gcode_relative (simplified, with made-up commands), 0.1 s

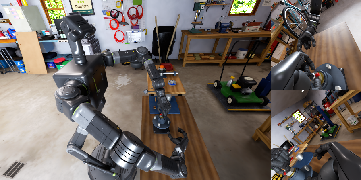R 527 -135 121, -34 92 -17, 94 35 0, 55, tips 15 12 125, 23 82 126, 7 82 125, -10 40 66, -21 40 59. L 460 -6 134, -2 0 -100, -41 91 1, 14, tips 17 -27 106, 17 -68 108, 6 -44 74, -10 -40 65, -21 -39 59. Base. Camera 349 -615 776, -8 81 -57, 100 7 -4

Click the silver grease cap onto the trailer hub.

T1 G91 G1 X0.0 Y0.0 Z0.0 A0.0 B0.0 C0.0 S55.1
T2 G91 G1 X0.4 Y2.0 Z7.5 A-0.5 B0.2 C0.7 S14.2
